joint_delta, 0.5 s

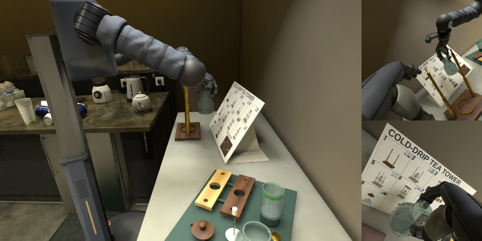R joints 57 25 -75 107 24 -104 96, 523 -88 1099, 0 0 -100, 89 -46 -1, 41, tips 16 17 124, 24 74 126, 6 73 125, -10 42 56, -22 42 51. L joints -17 48 20 120 108 -60 -47, 406 257 1190, 20 -52 -83, -53 65 -54, 96, tips 15 12 123, 21 -106 124, 4 -106 125, -13 -107 122, -28 -104 102. Torso joints 925. Camera 27 -992 1383, 34 86 -37, 92 -39 -7

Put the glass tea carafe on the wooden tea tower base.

R501485499489495500501485t502522495i499489498m500489497r500500500l500500500 L500499500498501499498500
